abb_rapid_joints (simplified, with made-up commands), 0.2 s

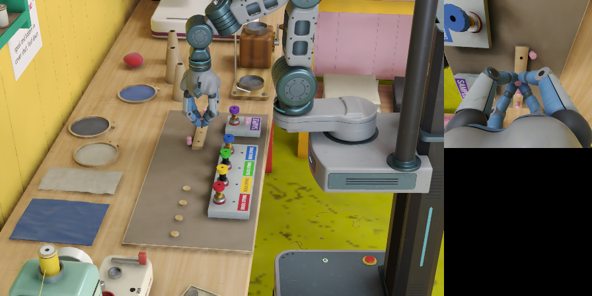R joints -4 -2 -11 131 0 60 52, 476 34 72, 0 0 -100, 69 -73 0, 6, tips 0 -12 156, 13 0 156, 0 13 157, -12 0 157. Torso joints 530. Base. Camera 365 1797 1096, 3 -84 -54, -100 -2 -1
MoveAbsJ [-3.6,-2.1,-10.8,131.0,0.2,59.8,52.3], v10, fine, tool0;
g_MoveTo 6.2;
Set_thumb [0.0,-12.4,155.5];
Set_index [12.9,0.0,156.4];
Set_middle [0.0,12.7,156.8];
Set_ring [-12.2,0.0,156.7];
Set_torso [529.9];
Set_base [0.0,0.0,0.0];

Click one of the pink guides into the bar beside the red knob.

MoveAbsJ [-8.3,-5.8,-13.9,129.4,0.1,64.5,49.7], v300, fine, tool0;
g_MoveTo 0.0;
Set_thumb [0.0,11.6,139.5];
Set_index [-24.3,0.0,126.0];
Set_middle [0.0,-25.7,125.2];
Set_ring [26.2,0.0,125.2];
Set_base [-0.1,0.0,0.0];
